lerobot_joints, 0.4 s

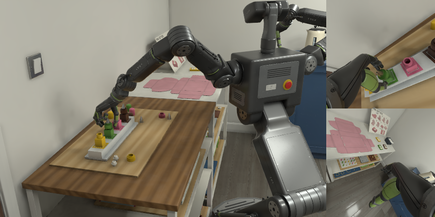R joints -1 114 33 122 -78 74 -136, 382 -306 314, 0 0 -100, 100 0 0, 96, tips 15 -12 123, 21 106 124, 4 106 125, -13 107 122, -28 104 102. L joints 33 137 -84 104 99 -16 38, 145 705 111, 0 -1 -100, -54 -84 1, 44, tips 15 -17 124, 23 -76 126, 6 -76 125, -10 -40 66, -22 -40 59. Torso joints 343. Base. Camera -1220 925 707, 88 -31 -36, -34 -94 -3
{"right_j1.pos": -1.2, "right_j2.pos": 114.1, "right_j3.pos": 32.8, "right_j4.pos": 121.7, "right_j5.pos": -77.7, "right_j6.pos": 73.8, "right_j7.pos": -135.8, "right_grip.pos": 100, "right_thumb_x.pos": 14.9, "right_thumb_y.pos": -12.0, "right_thumb_z.pos": 123.1, "right_index_x.pos": 21.1, "right_index_y.pos": 105.6, "right_index_z.pos": 124.2, "right_middle_x.pos": 3.9, "right_middle_y.pos": 106.3, "right_middle_z.pos": 125.3, "right_ring_x.pos": -12.6, "right_ring_y.pos": 106.7, "right_ring_z.pos": 121.6, "right_little_x.pos": -28.2, "right_little_y.pos": 104.3, "right_little_z.pos": 102.2, "left_j1.pos": 33.4, "left_j2.pos": 136.9, "left_j3.pos": -83.5, "left_j4.pos": 104.0, "left_j5.pos": 98.8, "left_j6.pos": -16.4, "left_j7.pos": 38.5, "left_grip.pos": 46, "left_thumb_x.pos": 14.5, "left_thumb_y.pos": -17.3, "left_thumb_z.pos": 124.4, "left_index_x.pos": 23.5, "left_index_y.pos": -76.2, "left_index_z.pos": 125.7, "left_middle_x.pos": 6.1, "left_middle_y.pos": -75.9, "left_middle_z.pos": 125.0, "left_ring_x.pos": -9.9, "left_ring_y.pos": -40.1, "left_ring_z.pos": 65.9, "left_little_x.pos": -21.6, "left_little_y.pos": -39.6, "left_little_z.pos": 59.0, "t1.pos": 343.4, "forward.pos": 0.0, "left.pos": 0.0, "turn_left.pos": 0.0}

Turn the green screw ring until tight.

{"right_j1.pos": -1.1, "right_j2.pos": 114.1, "right_j3.pos": 32.8, "right_j4.pos": 121.7, "right_j5.pos": -77.6, "right_j6.pos": 73.8, "right_j7.pos": -135.8, "right_grip.pos": 100, "right_thumb_x.pos": 14.9, "right_thumb_y.pos": -12.0, "right_thumb_z.pos": 123.1, "right_index_x.pos": 21.1, "right_index_y.pos": 105.6, "right_index_z.pos": 124.3, "right_middle_x.pos": 3.9, "right_middle_y.pos": 106.3, "right_middle_z.pos": 125.3, "right_ring_x.pos": -12.6, "right_ring_y.pos": 106.7, "right_ring_z.pos": 121.6, "right_little_x.pos": -28.2, "right_little_y.pos": 104.3, "right_little_z.pos": 102.2, "left_j1.pos": 28.5, "left_j2.pos": 136.1, "left_j3.pos": -77.9, "left_j4.pos": 107.8, "left_j5.pos": 74.0, "left_j6.pos": -28.7, "left_j7.pos": 83.7, "left_grip.pos": 46, "left_thumb_x.pos": 14.6, "left_thumb_y.pos": -17.4, "left_thumb_z.pos": 124.4, "left_index_x.pos": 23.4, "left_index_y.pos": -76.1, "left_index_z.pos": 125.8, "left_middle_x.pos": 6.0, "left_middle_y.pos": -76.0, "left_middle_z.pos": 124.9, "left_ring_x.pos": -9.9, "left_ring_y.pos": -40.1, "left_ring_z.pos": 66.4, "left_little_x.pos": -21.3, "left_little_y.pos": -39.5, "left_little_z.pos": 58.3, "t1.pos": 343.1, "forward.pos": 0.3, "left.pos": 0.1, "turn_left.pos": 0.0}
